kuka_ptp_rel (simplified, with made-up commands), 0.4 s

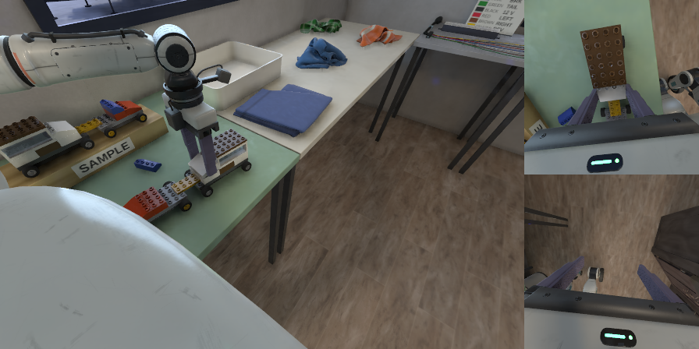R joints 133 37 -116 69 -60 103 -149, 510 -290 308, 0 0 -100, -4 -100 0, 128. L joints 122 82 -123 113 94 -88 20, 376 416 70, 0 0 -100, -16 -99 0, 63. Torso joints 275. Base. Head 37 47. Camera 134 48 464, 55 42 -73, 60 -80 0

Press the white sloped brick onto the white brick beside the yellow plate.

R: PTP_REL {A1 -0.26, A2 -0.57, A3 0.00, A4 -0.66, A5 0.04, A6 0.09, A7 -0.12}
L: PTP_REL {A1 -3.18, A2 -0.97, A3 -1.17, A4 -1.35, A5 -0.81, A6 3.34, A7 -0.39}
L: GRIP(51.5)
